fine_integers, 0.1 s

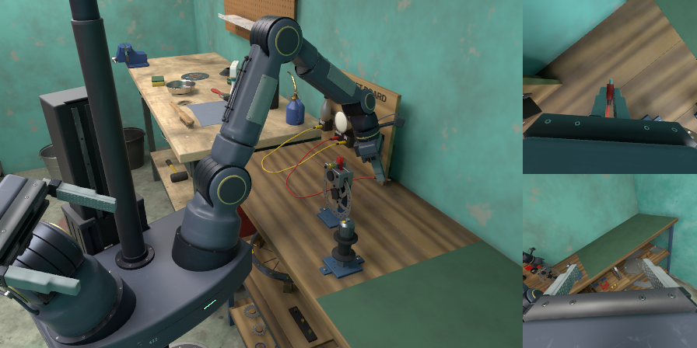R 285 -174 354, 66 69 -29, 64 -72 -26, 110. L 222 639 101, 34 17 -92, 45 -89 0, 11. Base. Camera 711 -287 664, -63 60 -49, 69 73 0
28527,-17360,35436,-20511,-5501,-13500,11000,22227,63875,10120,-29143,-6951,-5840,1122,0,0,0

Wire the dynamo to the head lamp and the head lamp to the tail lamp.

28533,-17353,35435,-20508,-5495,-13504,11000,17057,64923,10463,-27758,-10178,-5436,18,3,-3,1
